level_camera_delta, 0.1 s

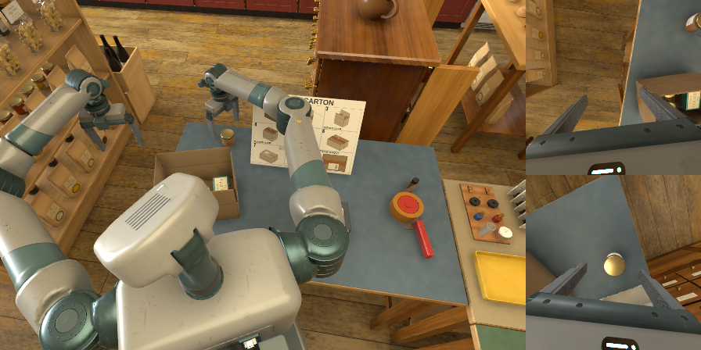R -173 930 885, 0 100 0, 63 0 77, 122. L -502 791 674, 0 100 0, 99 0 12, 122. Base. Camera 1029, -1 82 57, 100 2 0

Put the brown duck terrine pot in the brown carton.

R501520502500500499464 L500500500500500500500 B500500500
